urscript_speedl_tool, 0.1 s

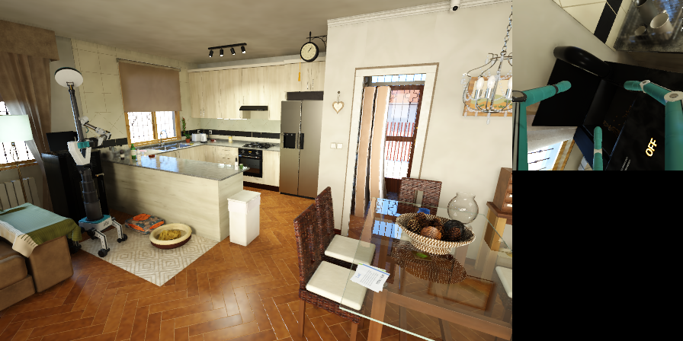R -2512 355 3686, -60 60 54, 45 80 -39, 106, tips 0 -60 199, 51 30 199, -51 30 199. Base. Camera 1762, 0 25 97, 100 0 0

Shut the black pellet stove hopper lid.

speedl(in_tool([0.030, 0.005, 0.001, 0.00, 0.00, 0.00]), a=5)
rq_move(100)
set_thumb([0.000, 0.000, 0.000])
set_index([0.000, 0.000, 0.000])
set_middle([0.000, 0.000, 0.000])
set_base([0.126, -0.246, 0.42])
